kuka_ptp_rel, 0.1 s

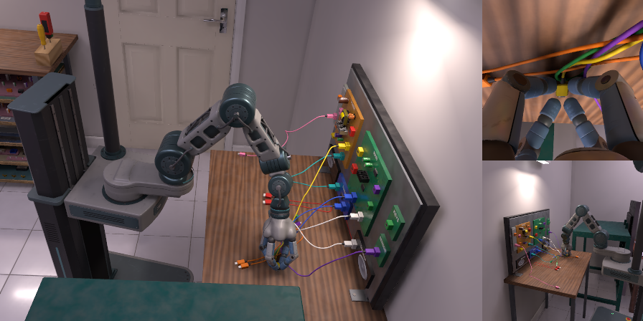R joints -7 2 33 121 28 17 21, 593 -98 25, 15 -43 -89, 87 -36 32, 19, tips 0 -23 157, 22 0 157, 0 16 155, -17 0 155. Torso joints 581. Base. Camera 528 -918 1068, -9 78 -62, 98 18 9

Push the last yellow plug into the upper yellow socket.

PTP_REL {A1 -1.70, A2 -0.60, A3 1.73, A4 0.88, A5 3.64, A6 -2.58, A7 2.02}
GRIP(18.7)
SET_middle({middle_x 0.0, middle_y 0.9, middle_z 0.0})
SET_ring({ring_x -0.9, ring_y 0.0, ring_z 0.0})
